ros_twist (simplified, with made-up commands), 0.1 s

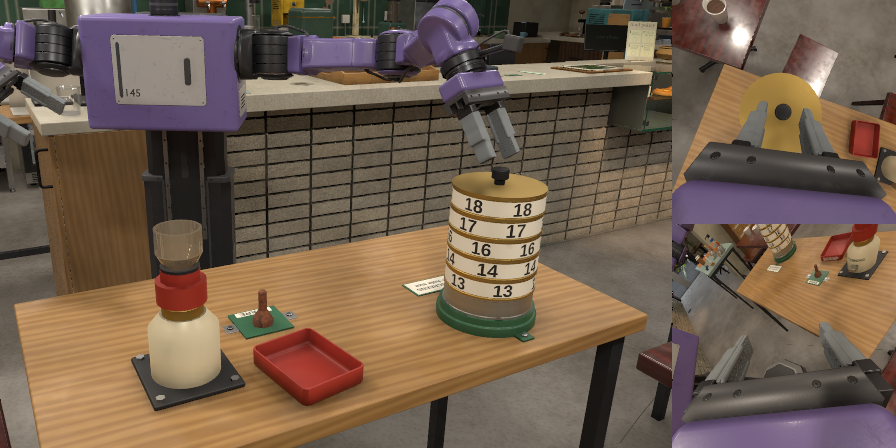R 488 -112 281, 2 85 -52, 92 -22 -33, 94. L 608 624 271, 44 35 -83, 61 -79 0, 46. Base. Camera 1564 365 491, -94 2 -34, 1 100 2

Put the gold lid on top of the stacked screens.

right_twist: {linear: {x: 0.000, y: 0.000, z: 0.000}, angular: {x: 0.00, y: 0.00, z: 0.00}}
right_gripper: {position: 0.094}
left_twist: {linear: {x: -0.168, y: -0.135, z: 0.062}, angular: {x: 0.00, y: 0.00, z: 0.00}}
left_gripper: {position: 0.046}
cmd_vel: {linear: {x: 0.000, y: 0.000}, angular: {z: 0.00}}
